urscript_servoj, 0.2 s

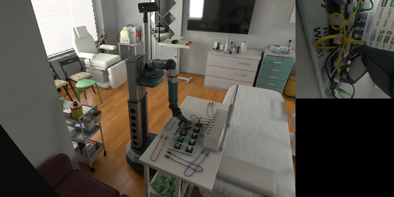R joints 37 66 109 -55 -64, 511 -372 895, 12 -78 -62, 99 15 1, 0, tips 16 36 106, 19 58 108, 7 45 63. Torso joints 798. Base. Camera 770 -1611 1915, -37 79 -49, 91 41 -3
servoj([0.6487, 1.1536, 1.8957, -0.9649, -1.1232])
rq_move(255)
set_thumb([0.016, 0.036, 0.106])
set_index([0.019, 0.058, 0.108])
set_middle([0.007, 0.045, 0.063])
set_torso([0.798])
set_base([0.000, 0.000, 0.0000])

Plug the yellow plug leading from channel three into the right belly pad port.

servoj([0.6492, 1.1487, 1.9043, -0.9762, -1.1311])
set_thumb([0.019, 0.045, 0.102])
set_index([0.020, 0.048, 0.103])
set_middle([0.007, 0.045, 0.062])
set_base([0.000, 0.000, 0.0005])
